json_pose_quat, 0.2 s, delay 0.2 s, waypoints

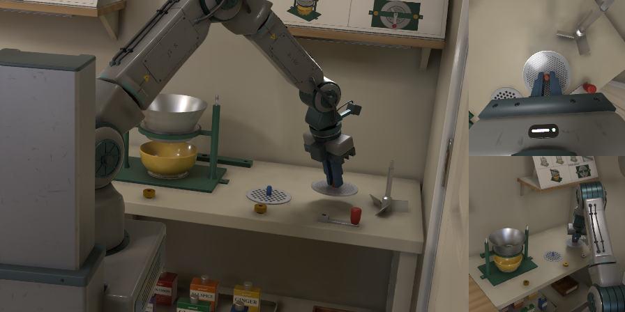R 531 -452 885, 24 -24 -94, -70 -72 1, 11. Camera -1149 -338 1468, 95 7 -31, 9 -99 6
{"arm": {"position": [0.531, -0.452, 0.885], "rotation": [0.068, 0.913, -0.369, 0.161], "gripper": 0.011}}

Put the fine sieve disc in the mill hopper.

{"arm": {"position": [0.534, -0.440, 0.898], "rotation": [0.064, 0.911, -0.374, 0.161], "gripper": 0.000}}
